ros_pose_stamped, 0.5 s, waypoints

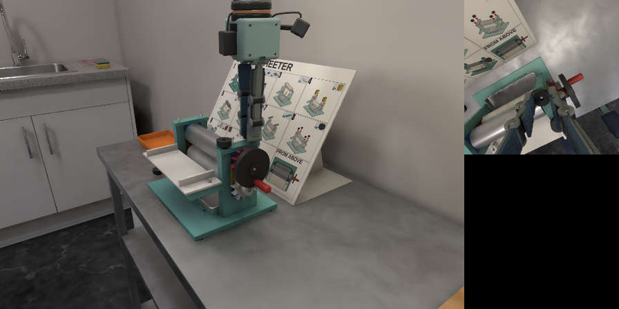R 509 63 984, 0 0 -100, -24 -97 0, 24. Base. Camera 186 -389 1171, 49 78 -40, 84 -54 -2
pose: {position: {x: 0.5091, y: 0.0627, z: 0.9839}, orientation: {x: -0.993, y: 0.118, z: 0.000, w: 0.001}}
gripper: {position: 0.0238}
base: {forward: 0.0000, left: 0.0000, turn_left: 0.000}

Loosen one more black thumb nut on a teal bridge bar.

pose: {position: {x: 0.5096, y: 0.0629, z: 0.9849}, orientation: {x: -0.979, y: 0.204, z: 0.000, w: 0.003}}
gripper: {position: 0.0352}
base: {forward: 0.0000, left: 0.0001, turn_left: 0.000}
